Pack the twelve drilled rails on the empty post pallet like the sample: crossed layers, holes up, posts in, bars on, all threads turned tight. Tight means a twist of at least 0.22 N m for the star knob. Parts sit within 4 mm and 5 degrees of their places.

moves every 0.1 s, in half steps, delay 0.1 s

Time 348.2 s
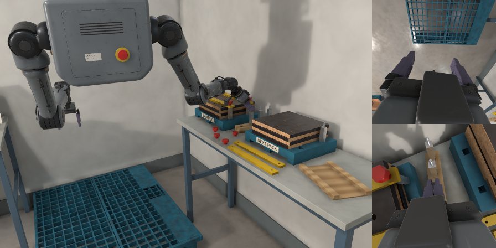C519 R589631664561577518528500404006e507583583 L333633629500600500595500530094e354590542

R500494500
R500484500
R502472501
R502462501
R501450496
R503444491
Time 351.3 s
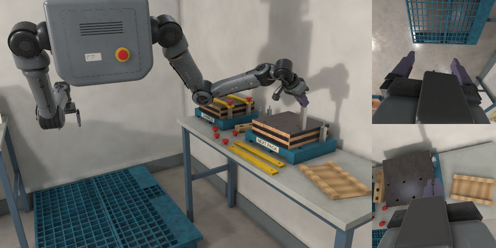C519 R625597561557576529545501411006e515581580 L333633629500600500595500530094e354590542

R497562503
R495568509
R496560507
R499542504
R499526504
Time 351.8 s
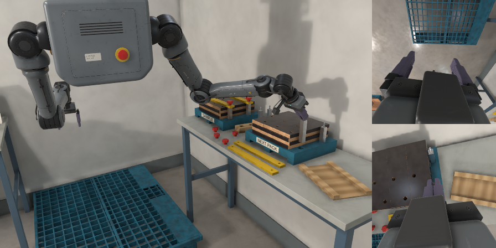C519 R625613561557576529546500411006e512580585 L333633629500600500595500530094e354590542

hold
hold
R500500500
hold
hold
R500502500
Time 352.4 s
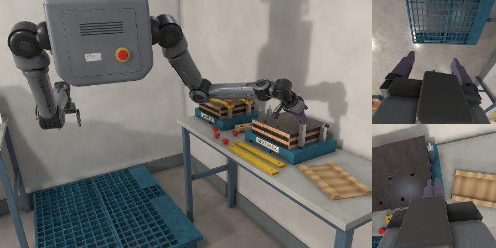C519 R625615562557576529545500411006e512580585 L333633629500600500595500530094e354590542

R500508500
R500514500
R500518500
R501516498
R499510497
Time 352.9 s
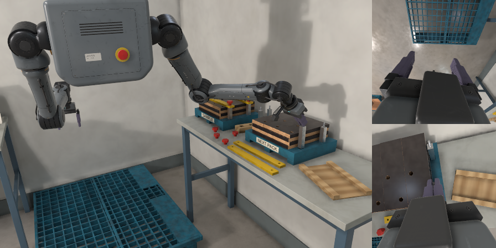C519 R625618562557577529545500411006e512580585 L333633629500600500595500530094e354590542

R500506500
hold
hold
hold
R500502500
R500508500
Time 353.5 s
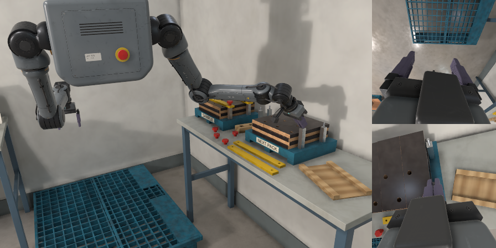C519 R625620561558576529545500411006e512580585 L333633629500600500595500530094e354590542

R500514500e504494506
R500520500
R500522500
R500522500
R500516500
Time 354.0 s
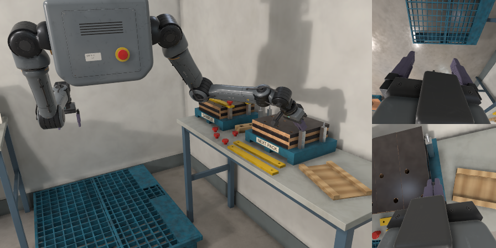C519 R625624561557576529546500411006e512579586 L333633629500600500595500530094e354590542

R500510500502502501520
hold
R499504502499500502500
hold
hold
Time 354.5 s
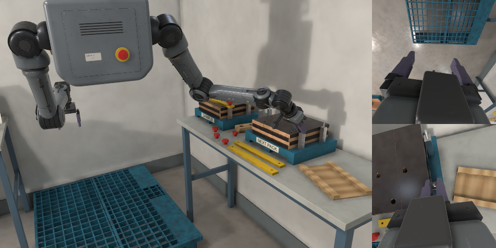C519 R625626562557577529545500411027e512579586 L333633629500600500595500530094e354590542

hold
R498498499
R499492497
R496484499
R494472498
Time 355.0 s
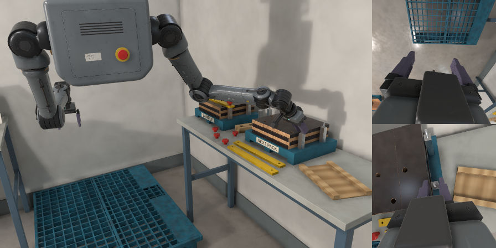C519 R624625561557577529545500411026e512579586 L333633629500600500595500530094e354590542

R493464502
R490466518
R486476535500502500500
R481488561499504502500
R479498582499504504500
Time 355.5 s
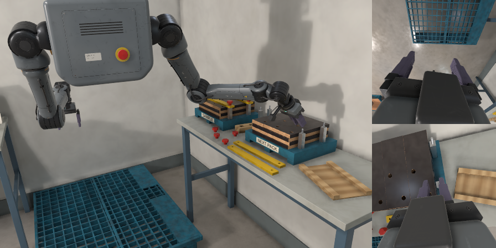C519 R621617567557577528544500410026e506582587 L333633629500600500595500530094e354590542

R477502594499504504500
R477502600499504502500e458514499
R476504604499504502500e466510499
R476504604499504502500e475508498
R476502602499504502500e482504498
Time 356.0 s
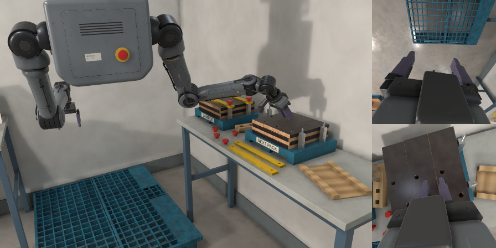C519 R615618594556579525540500408026e495586586 L333633629500600500595500530094e354590542

R476502604499506502500e490500505
R475504606500506500500
R476504604500504500500
R476502602500504500500
R478502602501506498500
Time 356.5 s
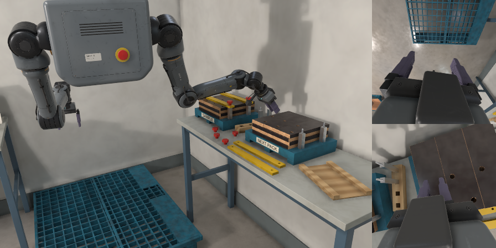C519 R608619622557579522535500406026e493584590 L333633629500600500595500530094e354590542

R478504604501506498500
R476504604501506498500
R476502604501506496500e499464548
R476502602501504496500e500460551
R479504592501504498500
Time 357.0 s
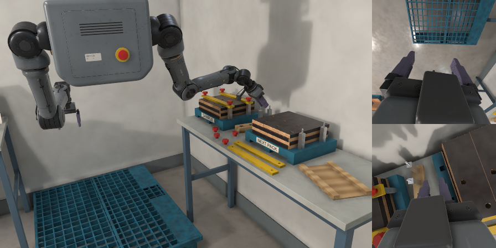C519 R601620651560578519530500405026e493575602 L333633629500600500595500530094e354590542

R483502576501504498500
R488500553
R492502531503502499500
R496502513
hold
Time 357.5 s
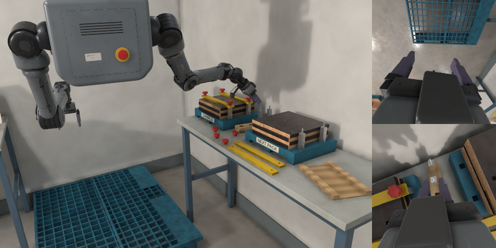C519 R598620666562577517527500404026e495569608 L333633629500600500595500530094e354590542

hold
R502500501
hold
hold
R506508502
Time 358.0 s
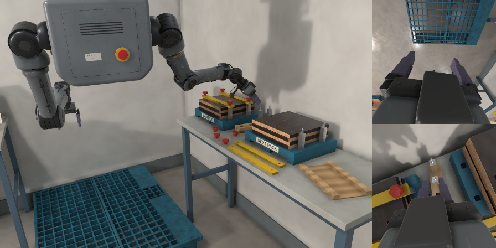C519 R598620667562577518527500404026e495569608 L333633629500600500595500530094e354590542

R513516504
R521524505
R523530506
R518534504
R511530504500498500500
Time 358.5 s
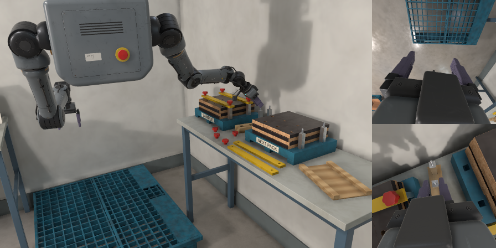C519 R603627668562577518527500404026e501567608 L333633629500600500595500530094e354590542

R506522502
R504512501
R502506501
hold
hold
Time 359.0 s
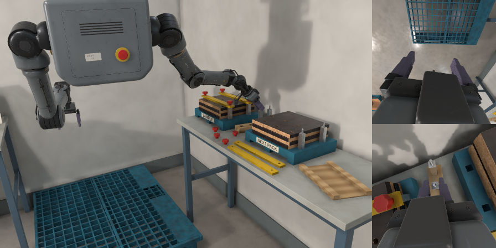C519 R604631668562577518528500404026e503567608 L333633629500600500595500530094e354590542

R500500500500500500474
hold
hold
hold
hold
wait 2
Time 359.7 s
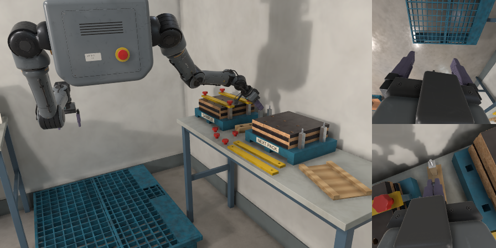C519 R604631668562577518528500404006e503567608 L333633629500600500595500530094e354590542

R500494500
R500484500
R500472500
R500462500
R501454496
R504448489
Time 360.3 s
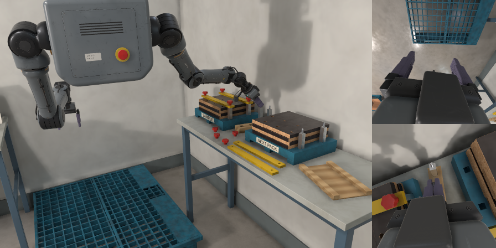C519 R604624668562577518528500404006e501567609 L333633629500600500595500530094e354590542

R515450475500498500500
R525456462500494500500
R539468446498490499500
R549480436500486500500
R556494432501482498500
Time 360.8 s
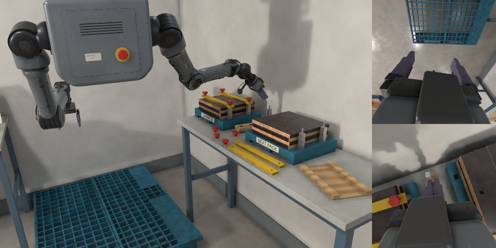C519 R610613658560577521533500406006e503571604 L333633629500600500595500530094e354590542

R556506434501482498500
R546512444500486500500
R533510458500492500500
R519508475500496500500
R508506488
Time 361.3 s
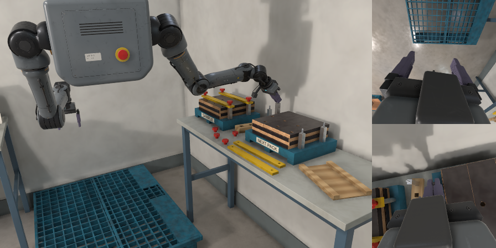C519 R623614644557577529545500411006e508574597 L333633629500600500595500530094e354590542

R501504496
hold
R500500500
hold
hold
R500504500
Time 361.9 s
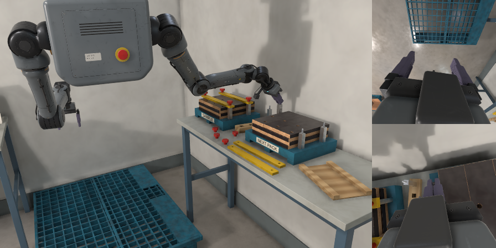C519 R623615643557577529545500411006e508574597 L333633629500600500595500530094e354590542

R500508500
R500514500
R497518501
R498516499
R500510500
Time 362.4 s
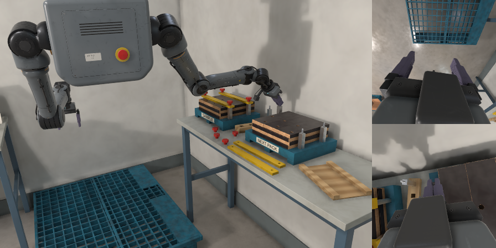C519 R623618643557577529545500411006e508574597 L333633629500600500595500530094e354590542

hold
R502500501
R500500500
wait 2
R500502500
R500508500
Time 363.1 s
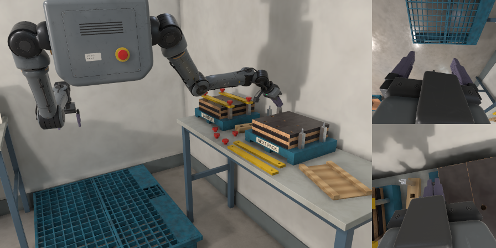C519 R623619643557577529545500411006e508574597 L333633629500600500595500530094e354590542

R500514500e498498506
R500520500
R500522500
R500522500
R500516500
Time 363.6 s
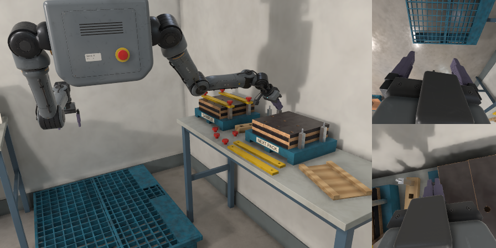C519 R623624643557577529545500411006e508574597 L333633629500600500595500530094e354590542

R500508500500500500520
R500504500
hold
hold
hold
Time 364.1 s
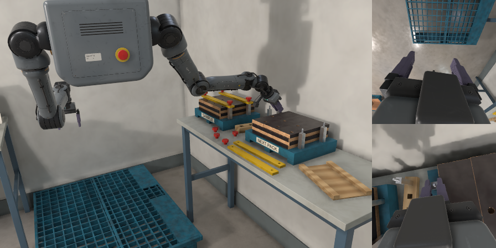C519 R623626643557577529545500411026e508574597 L333633629500600500595500530094e354590542

hold
R501498498
R499492497
R496482499
R493470502
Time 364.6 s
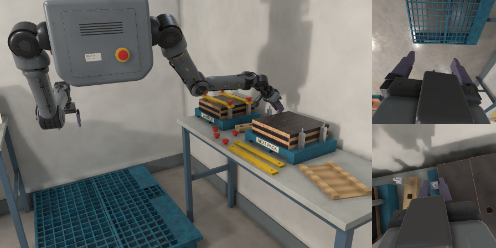C519 R623624642557577529545500411026e507575597 L333633629500600500595500530094e354590542

R490462505
R485468520500504500500
R480478542498510499500
R473492569498514499500
R470502589501516498500
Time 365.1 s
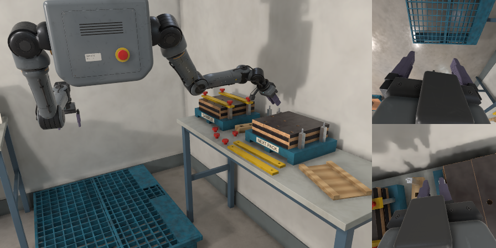C519 R618617651559577525539500408026e506572601 L333633629500600500595500530094e354590542

R473510592500518500500
R479512582500516500500
R487510559500510500500
R490508535500506500500
R495504515
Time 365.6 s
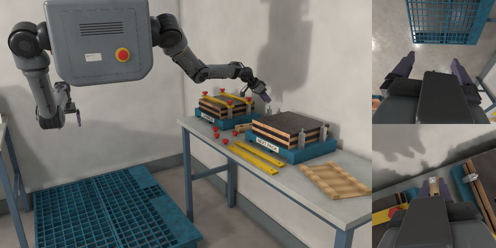C519 R612620670562576517528499404026e510560610 L333633629500600500595500530094e354590542

R498502506
hold
R500500500
hold
R508508503
R516518503
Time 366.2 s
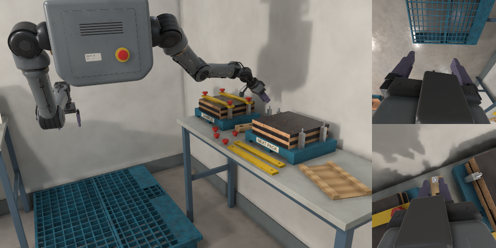C519 R612621671562576517528500404026e512559611 L333633629500600500595500530094e354590542

R521524505
R521530507501500503500
R517528506
R511516510503500499500
R506516506e535470491
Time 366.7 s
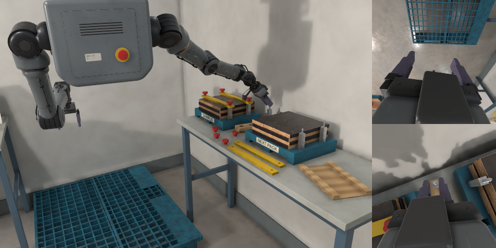C519 R617627672562577518527500404026e526548609 L333633629500600500595500530094e354590542

R506518496e513504487
R501520490497500501500e498524487
R498510499499500502500e496518492
Re499506497
hold
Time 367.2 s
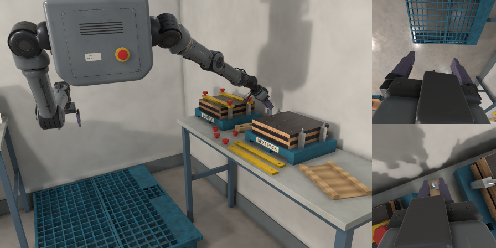C519 R618631672562577518527500404026e527550607 L333633629500600500595500530094e354590542

R502500501500500500474
hold
hold
hold
hold
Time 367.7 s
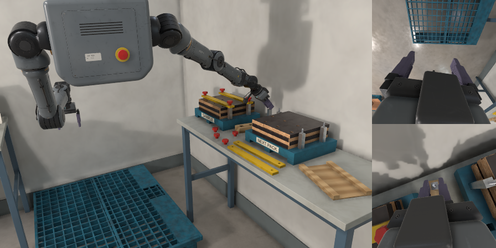C519 R618631672562577518527501404010e527549607 L333633629500600500595500530094e354590542

hold
Re497508497
R499494502
R500486500
R502472501e479540489
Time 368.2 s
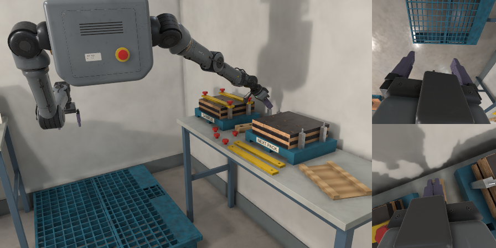C519 R618630673562577518527500404006e526552606 L333633629500600500595500530094e354590542

R501462498e477544486
R500452494
R501448490
R498450476500498500500
R490456461
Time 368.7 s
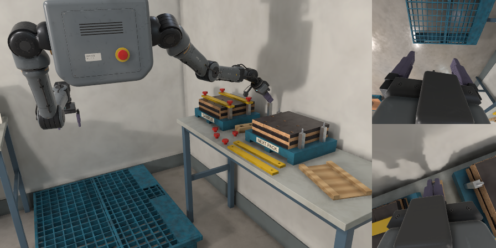C519 R618618671561577518527501404006e519564602 L333633629500600500595500530094e354590542

R477468444498496499500
R464480433499492497500
R450492424501490498500
R441502419500488500500
R439506418500488500500
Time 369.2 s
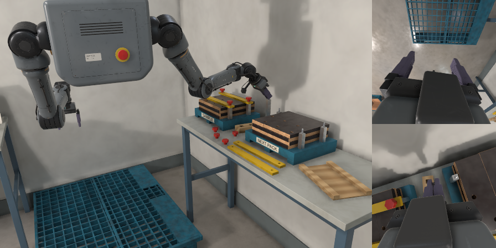C519 R608611653560576523534501406006e507583584 L333633629500600500595500530094e354590542

R439506418500488500500
R444508422498490499500
R453510427498492499500
R467510442500494500500
R481510458500494500500
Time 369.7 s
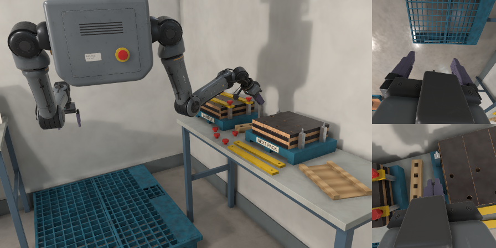C519 R593613632558576528543500410006e491593566 L333633629500600500595500530094e354590542

R492508474
R500506487
hold
hold
R500500500
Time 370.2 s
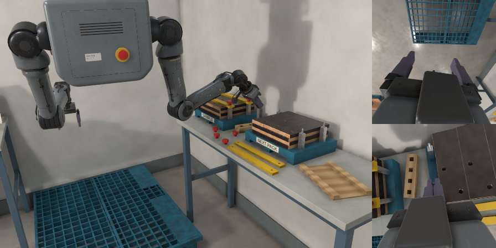C519 R592615627557576529545500411006e488594565 L333633629500600500595500530094e354590542

hold
R500502500
R500504500
R500508500
R500514500
R498520499
R497516501
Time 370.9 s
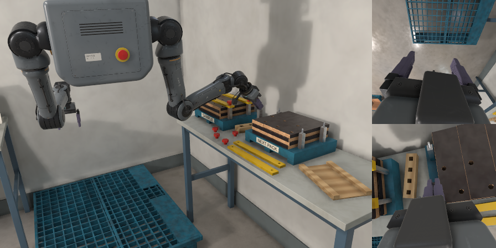C519 R592617627557576529545500411006e486594566 L333633629500600500595500530094e354590542

R500510500
R502506501
hold
hold
R500498500
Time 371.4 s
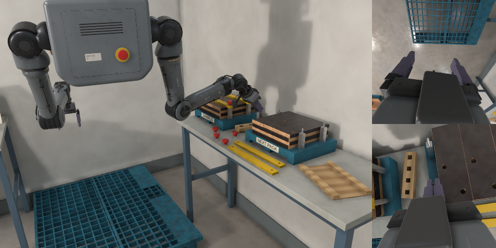C519 R592620627557577529545500411006e485594566 L333633629500600500595500530094e354590542

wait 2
R500502500
R500508500
R500514500
R498520499
R500522500
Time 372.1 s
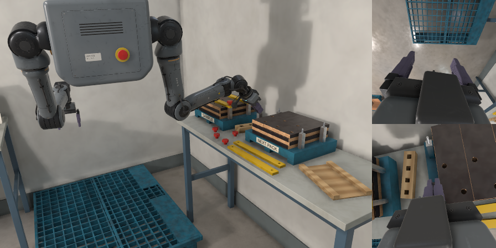C519 R592622627557576529545500411006e484594567 L333633629500600500595500530094e354590542

R500522500
R500516500
R500510500499500502520
R500506500
R498504499500500500500
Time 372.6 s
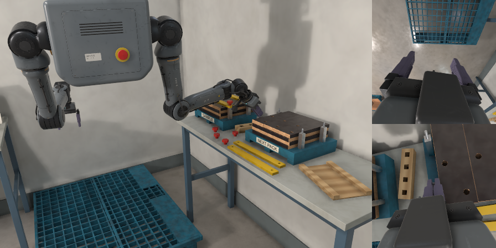C519 R592626627557577529545500411006e483594567 L333633629500600500595500530094e354590542

hold
hold
hold
hold
R498492499
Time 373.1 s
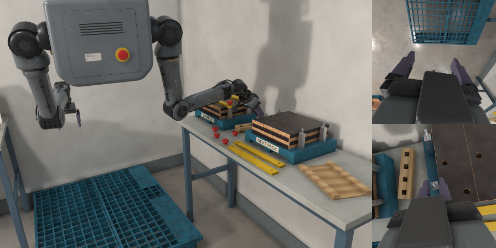C519 R592626627557577529545500411026e483594567 L333633629500600500595500530094e354590542

R496484499
R495472496
R494464494500498500500
R492468485496494501500
R489476477491488501500
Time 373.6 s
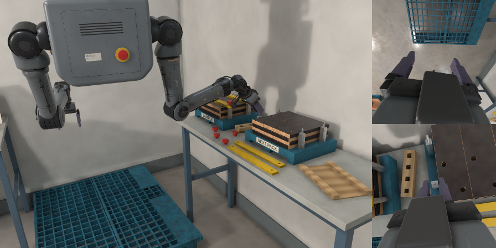C519 R590619625557577529547499412026e484594564 L333633629500600500595500530094e354590542

R489488465487482502500
R488502454482476502526
R486506447480470504500
R486506442480470504500
R484508442480470504500
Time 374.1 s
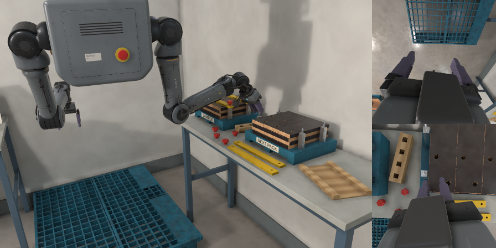C519 R586618612548583528566487426043e482595558 L333633629500600500595500530094e354590542

R484508442480468504500
R485508444481468506500
R488506443482468504500
R486506442482468504500
R484508442482468504500
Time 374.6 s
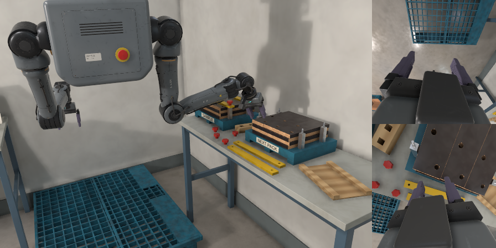C519 R582620596536590526586479454052e477595562 L333633629500600500595500530094e354590542

R486514441482468502500
R489520439482468502500
R489530437484466503500
R490538435484466503500
R491546434484466503500
